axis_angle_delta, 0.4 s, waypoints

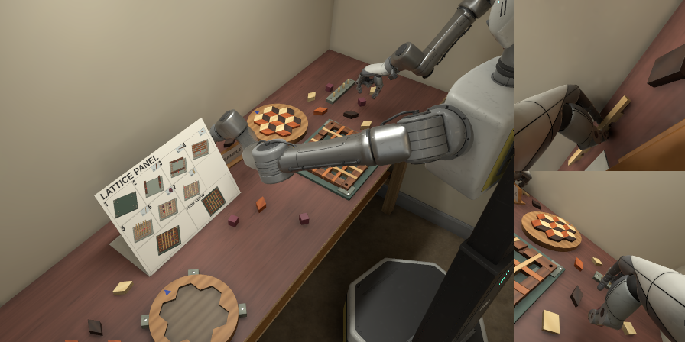R 594 -194 923, 5 1 -100, 96 26 5, 25, tips 14 22 134, 17 79 135, 7 47 80, -11 43 71. L 782 472 818, -5 41 -91, -97 -24 -5, 1, tips 16 -38 134, 17 -63 136, 7 -47 80, -11 -43 71. Base. Camera -310 999 1966, 57 -41 -71, -60 -80 -2

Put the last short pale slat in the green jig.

right position: 0.0 0.0 0.0; thumb: 0.0 0.0 0.0; middle: 0.0 0.0 -0.1; ring: 0.0 0.0 0.0
left position: 0.0 0.0 0.2; gripper: 0.0; thumb: 0.6 -4.4 -2.5; index: 0.9 4.2 -2.6; middle: 0.0 0.0 -0.4; ring: 0.0 0.0 -0.3
base: 0.0 0.0 0.0
